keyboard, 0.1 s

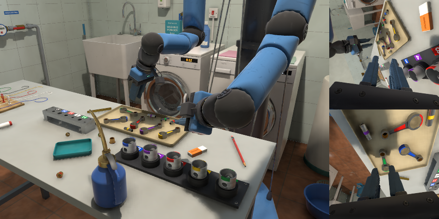R -114 349 946, -32 92 23, -58 0 -81, 22. L 47 296 641, -39 44 81, -19 82 -54, 26. Base. Camera 441, 0 40 92, 100 0 0

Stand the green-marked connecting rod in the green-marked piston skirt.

R> f4 L> f4
